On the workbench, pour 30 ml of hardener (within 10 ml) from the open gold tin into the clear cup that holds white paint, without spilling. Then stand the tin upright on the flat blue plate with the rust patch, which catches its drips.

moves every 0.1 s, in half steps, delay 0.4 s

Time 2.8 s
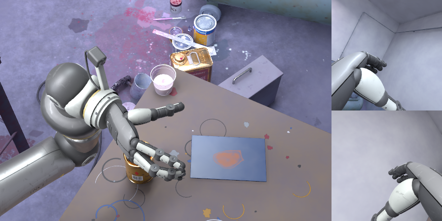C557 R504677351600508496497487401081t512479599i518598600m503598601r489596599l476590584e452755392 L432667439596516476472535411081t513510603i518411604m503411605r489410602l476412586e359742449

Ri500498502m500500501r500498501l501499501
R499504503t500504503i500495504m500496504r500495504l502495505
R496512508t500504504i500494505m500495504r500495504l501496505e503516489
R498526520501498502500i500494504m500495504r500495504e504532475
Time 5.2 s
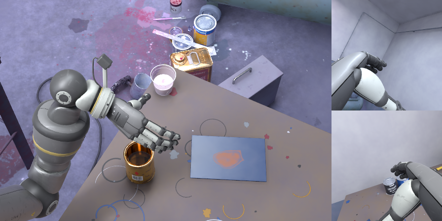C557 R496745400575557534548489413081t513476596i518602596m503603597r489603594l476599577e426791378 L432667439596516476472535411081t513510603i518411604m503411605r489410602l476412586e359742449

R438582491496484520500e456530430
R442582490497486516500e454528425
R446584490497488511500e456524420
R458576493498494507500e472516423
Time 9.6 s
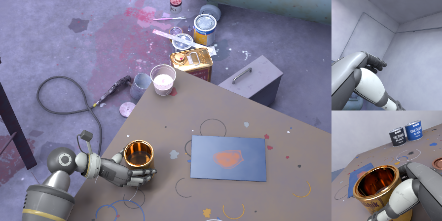C557 R482816413565547560568500427076t513495604i517586605m503580605r490579602l477580590e415806330 L432667439596516476472535411081t513510603i518411604m503411605r489410602l476412586e359742449

R501470502i500482502r500493500
R500462500t504544495
R500464500
R502476499
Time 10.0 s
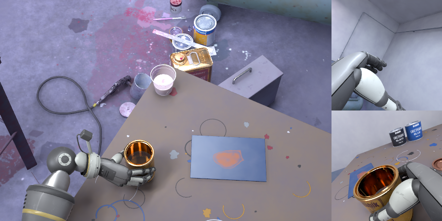C557 R482815413565547560568500427069t511499605i517582606m503579605r490580602l477580590e415806330 L432667439596516476472535411081t513510603i518411604m503411605r489410602l476412586e359742449

R500488500
hold
hold
hold
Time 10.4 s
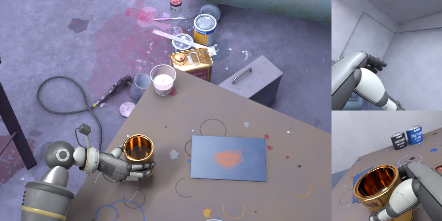C557 R482808413565547560568500427069t512499605i517581606m503579605r489578602l477580590e415806331 L432667439596516476472535411081t513510603i518411604m503411605r489410602l476412586e359742449

R502496506t504544495r500495501
R507492515500498500500
R514488529500494500500
R520486540498490501500i499483502r500494500
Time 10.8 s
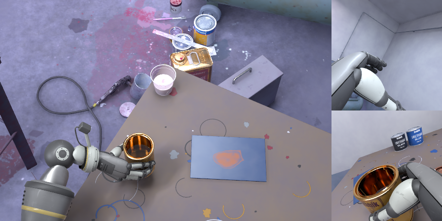C557 R482808413565547560568500427069t512499605i517581606m503579605r489578602l477580590e416806331 L432667439596516476472535411081t513510603i518411604m503411605r489410602l476412586e359742449

R524486547489484504500
R527488550481480506500e547486533
R526490548477480508500e549482534
R524492547473482507500
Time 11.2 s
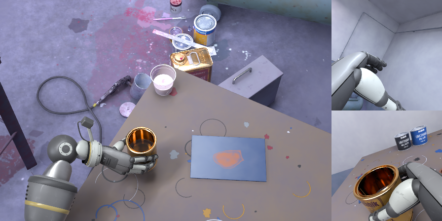C557 R484806418563547562570500429069t513499605i517582606m503579605r489579603l477580590e417806334 L432667439596516476472535411081t513510603i518411604m503411605r489410602l476412586e359742449

R521490546470482506500
R521492546472480505500
R522494547472480505500
R522496547472482503500
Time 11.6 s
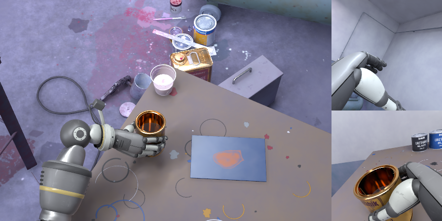C557 R490804429552559562580493440069t513499605i516582606m503579605r489578602l477580590e426803342 L432667439596516476472535411081t513510603i518411604m503411605r489410602l476412586e359742449

R520496548471482501500e521476550
R520496548470482499500t501544494i501484502r501495500e508480554
R518498549472482499500e498480558
R516500547475482500500e497480554
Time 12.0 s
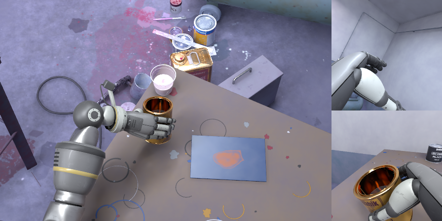C557 R494803439541574554588485455069t513499605i516582606m503579605r489578602l477580590e434798351 L432667439596516476472535411081t513510603i518411604m503411605r489410602l476412586e359742449

R513502544480486498500e502476546
R509504541485490499500m500485499r501493500
R506502532491494499500
R503502522
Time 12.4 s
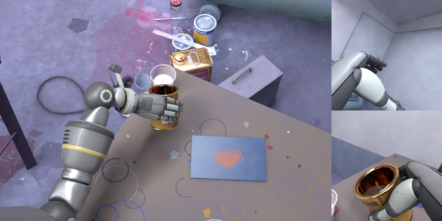C557 R498804450534584541593476471069t513499605i517582606m503579605r489578602l477580590e437793363 L432667439596516476472535411081t513510603i518411604m503411605r489410602l476412586e359742449

R501502510500498500500
R499500503
Rt500543494i501484502r500494501
Rt502545493i500479502m500486499r500494500l500499501
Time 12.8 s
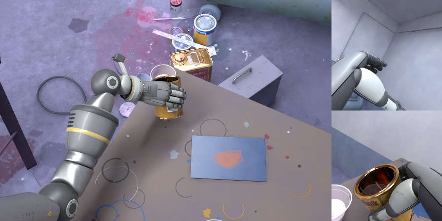C557 R500805458533588535594473480069t513499605i517582606m503579605r490578602l477580590e438788372 L432667439596516476472535411081t513510603i518411604m503411605r489410602l476412586e359742449

hold
hold
hold
hold
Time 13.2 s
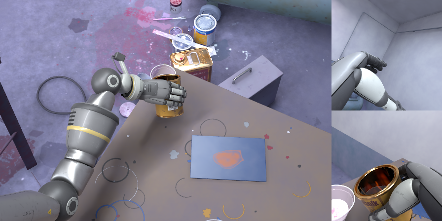C557 R500805459532588535594473481068t513500605i517582606m503580606r490579602l477580590e438787373 L432667439596516476472535411081t513510603i518411604m503411605r489410602l476412586e359742449

hold
hold
hold
hold
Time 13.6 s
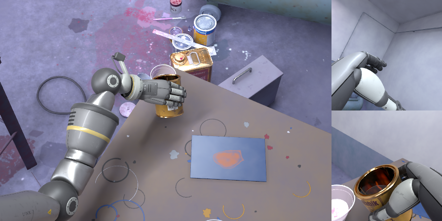C557 R500805458532588535594473481068t513500605i517582606m503580605r489578602l477579590e438787373 L432667439596516476472535411081t513510603i518411604m503411605r489410602l476412586e359742449

hold
hold
hold
hold
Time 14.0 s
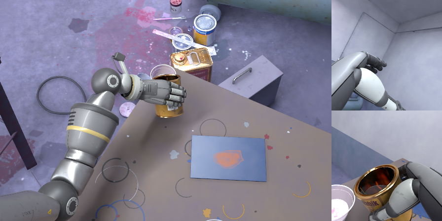C557 R500805458532588535594473481068t513500605i517582606m503580605r489578602l477579590e437787373 L432667439596516476472535411081t513510603i518411604m503411605r489410602l476412586e359742449

hold
R499496509493500498500
R497494522487500498500
R494488534480500496500
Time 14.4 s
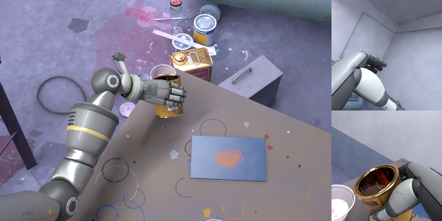C557 R500805458532588535594473481068t513500605i517582606m503580606r489578602l477579590e437787373 L432667439596516476472535411081t513510603i518411604m503411605r489410602l476412586e359742449

R494484538473500496500 L498500501
R494484532469500496500
R496490520469500496500
R497496509473500496500
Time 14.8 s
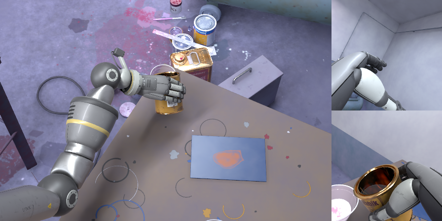C557 R500805461533590529594471483068t513500605i517582606m503580606r489578602l477579590e437785376 L432667439596516476472535411081t513510603i518411604m503411605r489410602l476412586e359742449

R497496505475500496500
R499498504480500498500
R499498504485500499500
R499500503491500499500
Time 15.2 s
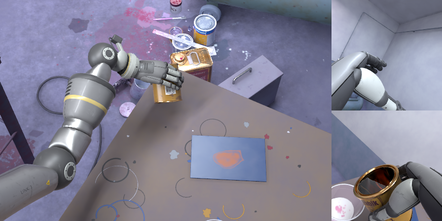C557 R499802467536593509593465490068t514500605i517582606m503580606r489578602l477579590e437776388 L432667439596516476472535411081t513510603i518411604m503411605r489410602l476412586e359742449

R499498503495500497500
R500498500496500499500
hold
R498500501498500501500
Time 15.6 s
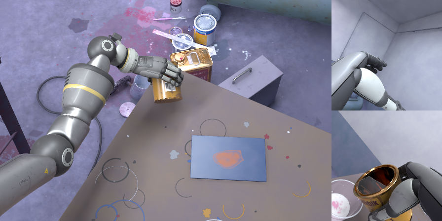C557 R499802467538592496592462495068t514500605i517582606m503580606r489578602l477579590e436771393 L432667439596516476472535411081t513510603i518411604m503411605r489410602l476412586e359742449

R498498501496500499500
R501498502
R501498502497500499500
R500498500497500499500
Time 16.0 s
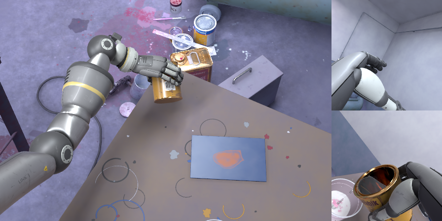C557 R499802467538592494592461496068t514500605i517582606m503580606r489578602l477579590e436769395 L432667439596516476472535411081t513510603i518411604m503411605r489410602l476412586e359742449

hold
R500498500500500500500
R500498500504500501500
R501498496516500503500
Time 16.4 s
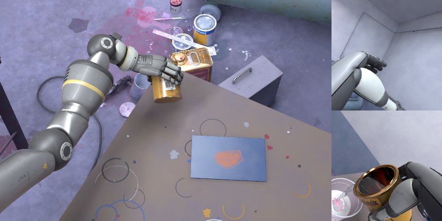C557 R499802468539592491592461497068t514500605i517582606m503580606r489578602l477579590e435768396 L432667439596516476472535411081t513510603i518411604m503411605r489410602l476412586e359742449

R499500492525500504500
R501500491531500504500
R501500489535500505500
R504508480535500505500e510546446
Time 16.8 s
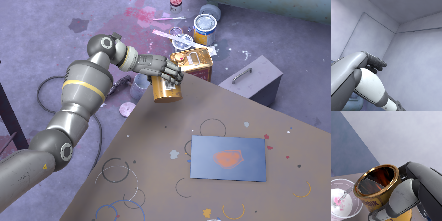C557 R499802468539592494592461496068t514500605i517582606m503580606r489578602l477579590e435769395 L432667439596516476472535411081t513510603i518411604m503411605r489410602l476412586e359742449

R503516472533500504500
R505516471527500504500
R503512478520500502500
R500506487511500501500
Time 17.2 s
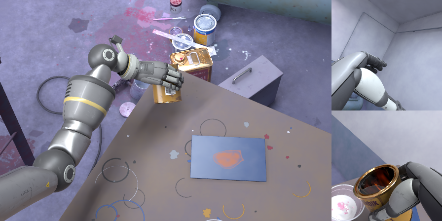C557 R499802466535592517593467487068t514500605i517582606m503580606r489578602l477579590e436777387 L432667439596516476472535411081t513510603i518411604m503411605r489410602l476412586e359742449

hold
hold
hold
hold
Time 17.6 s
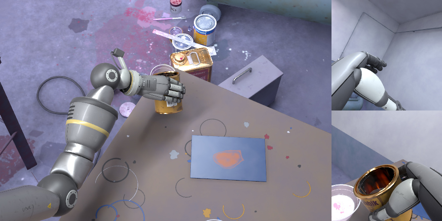C557 R500806461533588533594472481068t514500605i517582606m503580606r489578602l477579590e437786377 L432667439596516476472535411081t513510603i518411604m503411605r489410602l476412586e359742450

R500498500
L500500500
hold
hold
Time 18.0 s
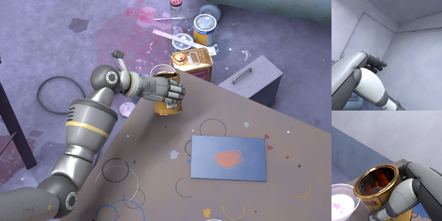C557 R500806461533588534594472481068t514500605i517582606m503580606r489578602l477579590e437786376 L432667439596516476472535411081t513510603i518411604m503411605r489410602l476412586e359742449

hold
hold
hold
R503498491
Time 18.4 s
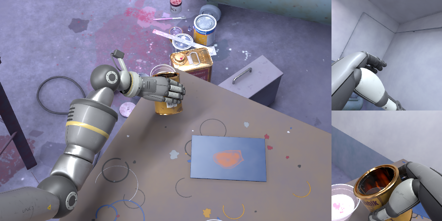C557 R500806461533588534594472481068t514500605i517582606m503580606r489578602l477579590e437786376 L432667439596516476472535411081t513510603i518411604m503411605r489410602l476412586e359742449

R506496479503502501500
R514494466509506501500
R522492459515510501500e496518470
R529494455522512501500e486522471
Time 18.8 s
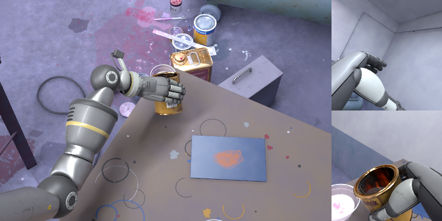C557 R500806461533588534594472481068t514500605i517582606m503580606r489578602l477579590e437786376 L432667439596516476472535411081t513510603i518411604m503411605r489410602l476412586e359742449

R535496455528516501500e488522470
R538498456532518500500
R541500457534518499500
R541500459533518498500
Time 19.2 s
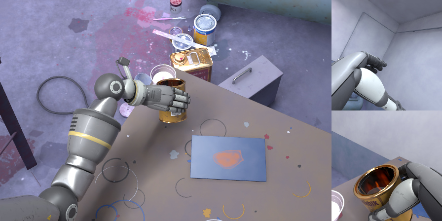C557 R504804453534585539593475474068t514500605i517582606m503580606r489578602l477579590e437789370 L432667439596516476472535411081t513510603i518411604m503411605r489410602l476412586e359742449

R543500458533518498500
R544502460532516496500
R544506460532518496500
R544506460532518494500
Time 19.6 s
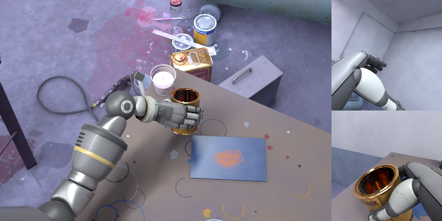C557 R513804444540574554589484457068t514500605i517582606m503580606r489578602l477579590e435794364 L432667439596516476472535411081t513510603i518411604m503411605r489410602l476412586e359742449

R546508460529520492500
R556516454520522496500
R562524452509522497500
R552530460504514499500
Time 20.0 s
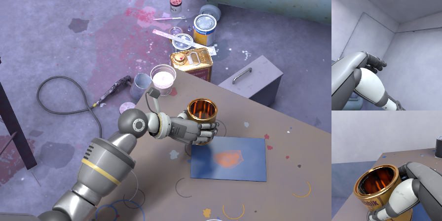C557 R523804435550558565582494442068t514500605i517582606m503580605r489578602l477579590e435796359 L432667439596516476472535411081t513510603i518411604m503411605r489410602l476412586e359742449

R535534472
R520532483
R508524493
R501516497
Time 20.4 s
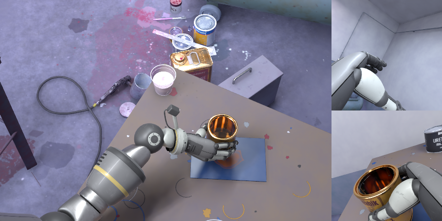C557 R536808426562547563572499430068t514500605i517582606m503580605r489578602l477579590e437795358 L432667439596516476472535411081t513510603i518411604m503411605r489410602l476412586e359742449

R500510500
R500506500
hold
hold
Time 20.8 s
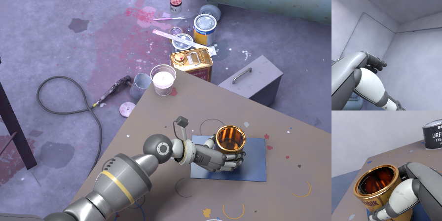C557 R540815422562547562571500430068t514500605i517582606m503580605r489578602l477579590e439794357 L432667439596516476472535411081t513510603i518411604m503411605r489410602l476412586e359742449

Rt501535497i500484502m500489499r500495500
Rt500512501i500495501m500496500r500498500
Rt500499500i500501500m500501500r500501500
R500502500l500501500
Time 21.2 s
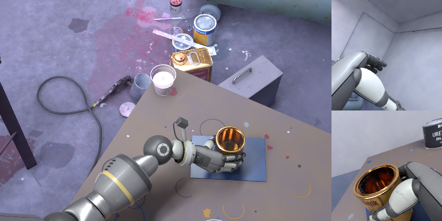C557 R540816422562547563571499430068t514500605i517582606m503580605r489578602l477579590e439794357 L432667439596516476472535411081t513510603i518411604m503411605r489410602l476412586e359742449

Rm500501500r500501500l500502499
Rt500501501i500499500m500501500r500502500
Rt499500500i500501500m500503500r500504500l500503499
Rt499495499i500507497m500509500r500509500l500506497
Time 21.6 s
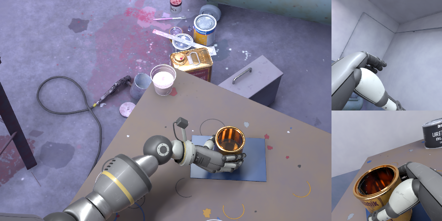C557 R540816422562547562571499430073t514496605i517584606m503580605r489579602l477579590e439794357 L432667439596516476472535411081t513510603i518411604m503411605r489410602l476412586e359742449

Rt499489496i501512494m500513497r500512498l500508496
Rt499485493i501514491m500513495r500514495l500512493
R500500500502500499500t499490495i501508495
Rt500497498i500502499
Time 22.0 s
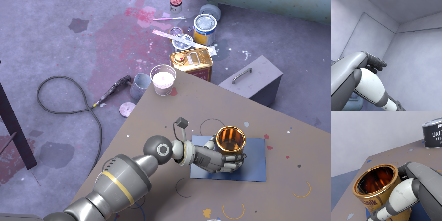C557 R539816422562548562571500430079t514493604i517586605m503583606r489582602l477580590e439794357 L432667439596516476472535411081t513510603i518411604m503411605r489410602l476412586e359742449

Ri500498502l499504497
Rl499503497
hold
hold
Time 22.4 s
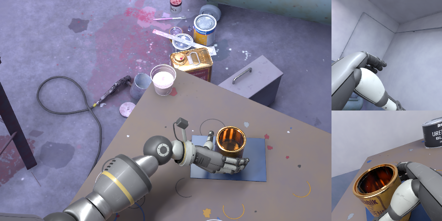C557 R540816422562547563571500430081t513480599i518599598m503597601r489597598l477591583e439794357 L432667439596516476472535411081t513510603i518411604m503411605r489410602l476412586e359742449

R500498500t500498499i500502499m500502499r500502499l500503497
R497492497t499495496i500505496m500505496r500505497l500505496
R491484492
R484472484497500503500
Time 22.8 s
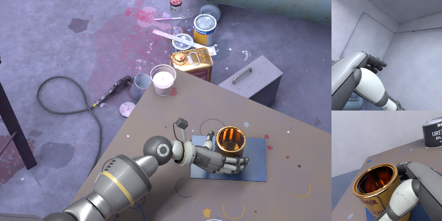C557 R540816422562547563571500430081t513482599i518597600m503598601r489598597l477593582e439794357 L432667439596516476472535411081t513510603i518411604m503411605r489410602l476412586e359742449

R477456476492500507500t500498499l499503497
R473442469485502513500
R468434466481502519500
R466432467478500522500
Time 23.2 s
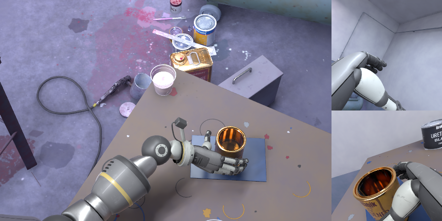C557 R538814421562547563571500430081t512477596i518601596m503602597r489603595l477597579e438795356 L432667439596516476472535411081t513510603i518411604m503411605r489410602l476412586e359742449

R468434468478500522500
R472442471482500521500e496494527
R475454477486500515500e481498544
R482468485490500509500e487500530
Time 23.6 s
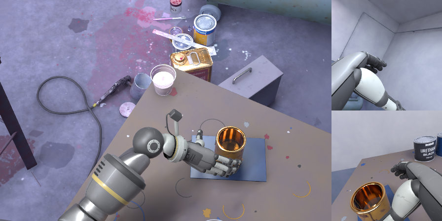C557 R531801414556561556571500429081t512476596i518602596m503603597r489603594l476598578e437797352 L432667439596516476472535411081t513510603i518411604m503411605r489410602l476412586e359742449

R490480489e497500509
R498490494
R499496498
hold
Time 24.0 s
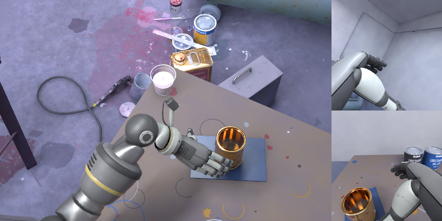C557 R525790408547574547571500429081t512476596i518602596m503603597r489603594l476598578e436796356 L432667439596516476472535411081t513510603i518411604m503411605r489410602l476412586e359742449

hold
hold
hold
hold
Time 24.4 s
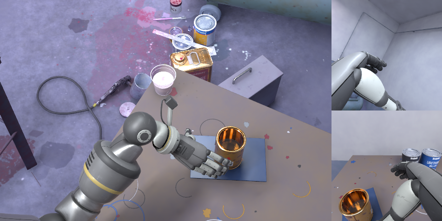C557 R524788407546576546571500429081t512476596i518602596m503603597r489603594l476598578e436796357 L432667439596516476472535411081t513510603i518411604m503411605r489410602l476412586e359742449

hold
hold
hold
hold
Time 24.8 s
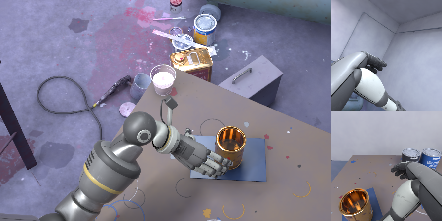C557 R524788407546576546571500429081t512476596i518602596m503603597r489603594l476598578e436796357 L432667439596516476472535411081t513510603i518411604m503411605r489410602l476412586e359742449

hold
hold
hold
hold
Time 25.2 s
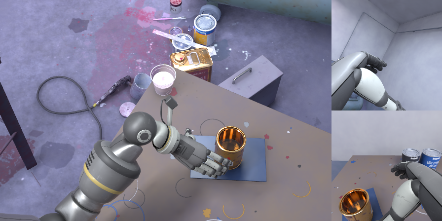C557 R524788407546576546571500429081t512476596i518602596m503603597r489603594l476598578e436796357 L432667439596516476472535411081t513510603i518411604m503411605r489410602l476412586e359742449

hold
hold
hold
hold
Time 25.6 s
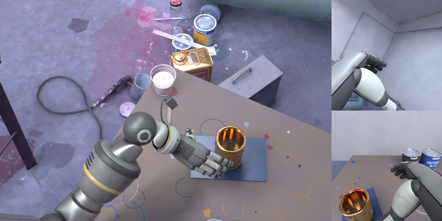C557 R524788407546576546571500429081t512476596i518602596m503603597r489603594l476598578e436796357 L432667439596516476472535411081t513510603i518411604m503411605r489410602l476412586e359742449

done
